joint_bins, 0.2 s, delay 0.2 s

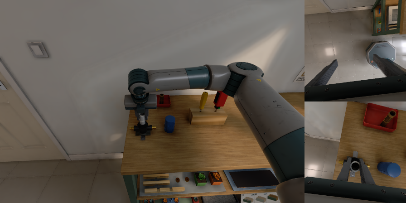R joints 96 18 -91 109 -104 90 -86, 605 -6 92, 35 -2 -94, -5 -100 0, 28. L joints 19 120 2 122 126 -94 28, 342 478 287, 0 0 -100, 0 -100 0, 128. Torso joints 630. Base. Head -6 36. Camera 141 -7 522, 81 -9 -58, -10 -99 0

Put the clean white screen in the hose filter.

128 128 128 129 127 128 129 163 128 128 128 128 128 128 128 255 128 128 128 128 128 128
